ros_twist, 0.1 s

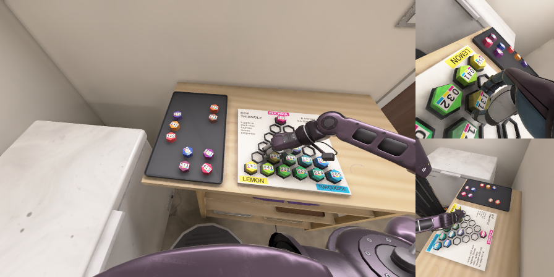R 376 -270 884, 0 0 -100, 19 98 0, 31, tips 13 17 105, 20 61 105, 5 61 105, -8 34 48, -18 33 43. Base. Camera 122 -9 1386, 57 -4 -82, -8 -100 0

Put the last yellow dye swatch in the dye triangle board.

twist: {linear: {x: 0.000, y: 0.000, z: 0.000}, angular: {x: 0.00, y: 0.00, z: 0.00}}
gripper: {position: 0.017}
thumb: {thumb_x: 0.000, thumb_y: -0.080, thumb_z: 0.010}
index: {index_x: 0.000, index_y: 0.030, index_z: 0.000}
middle: {middle_x: 0.000, middle_y: 0.020, middle_z: 0.000}
ring: {ring_x: 0.000, ring_y: 0.000, ring_z: 0.000}
little: {little_x: 0.000, little_y: -0.010, little_z: 0.010}
cmd_vel: {linear: {x: 0.000, y: 0.000}, angular: {z: 0.00}}
